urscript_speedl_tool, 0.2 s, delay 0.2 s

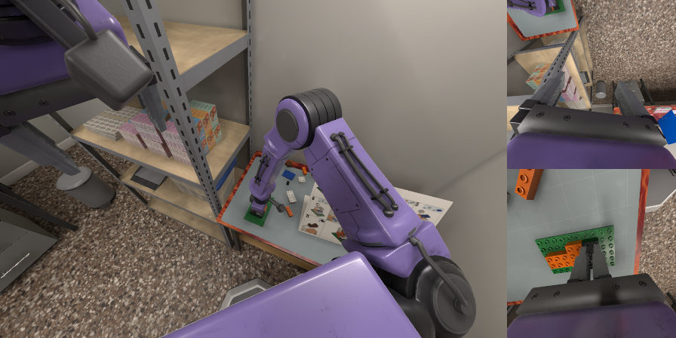R 31 710 330, 0 100 0, -41 0 -91, 12. L -168 136 159, -22 96 20, -69 -1 -73, 94. Base. Camera 756, 0 78 63, 100 0 0

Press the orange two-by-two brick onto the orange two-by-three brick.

speedl(in_tool([0.267, -0.010, -0.053, -0.03, 0.14, 0.67]), a=5) # right
rq_move(145) # right
speedl(in_tool([0.000, 0.000, 0.000, 0.00, 0.00, 0.00]), a=5) # left
rq_move(0) # left
set_base([0.000, 0.000, 0.00])
